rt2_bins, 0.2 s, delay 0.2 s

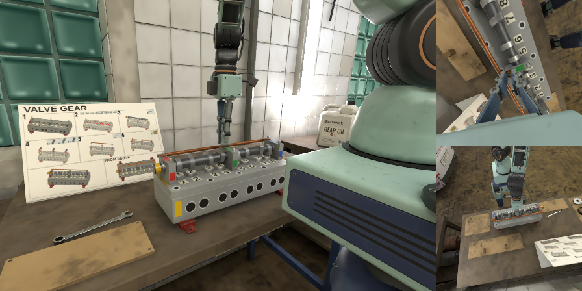R 451 29 1004, 0 1 -100, -98 18 0, 12. Base. Camera -89 393 1159, 81 -52 -27, -53 -85 2

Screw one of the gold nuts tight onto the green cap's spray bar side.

0 128 128 128 127 128 65 204 128 128 128
